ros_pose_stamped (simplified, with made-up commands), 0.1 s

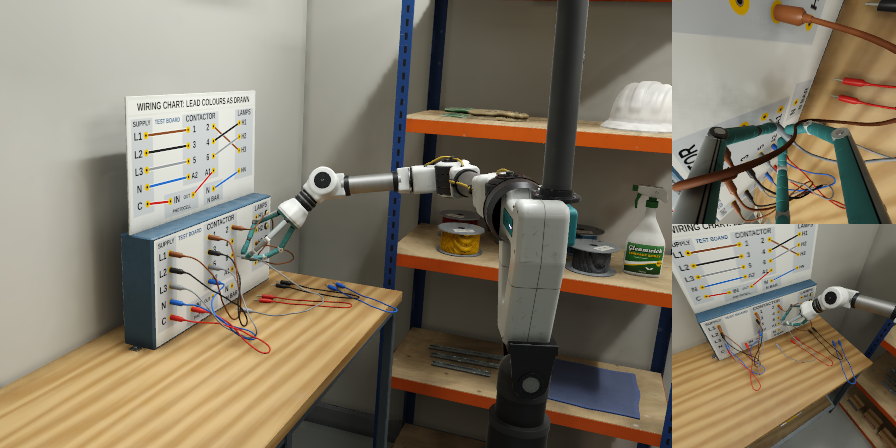R 677 -467 995, 66 26 -71, -72 47 -50, 14, tips 0 -20 200, 10 2 196, -10 2 196. Base. Camera 269 1229 1525, 10 -97 -24, -99 -11 5
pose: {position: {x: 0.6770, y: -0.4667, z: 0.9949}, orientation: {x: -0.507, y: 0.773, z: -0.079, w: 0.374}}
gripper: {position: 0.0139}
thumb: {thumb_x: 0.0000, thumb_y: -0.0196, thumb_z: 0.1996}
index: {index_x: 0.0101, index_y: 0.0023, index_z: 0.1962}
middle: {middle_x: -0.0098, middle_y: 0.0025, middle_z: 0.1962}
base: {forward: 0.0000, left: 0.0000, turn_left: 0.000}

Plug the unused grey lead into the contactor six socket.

pose: {position: {x: 0.6888, y: -0.4681, z: 0.9941}, orientation: {x: -0.522, y: 0.759, z: -0.077, w: 0.381}}
gripper: {position: 0.0000}
thumb: {thumb_x: 0.0000, thumb_y: -0.0194, thumb_z: 0.1995}
index: {index_x: -0.0051, index_y: 0.0013, index_z: 0.1908}
middle: {middle_x: 0.0051, middle_y: 0.0010, middle_z: 0.1907}
base: {forward: 0.0000, left: 0.0001, turn_left: 0.000}
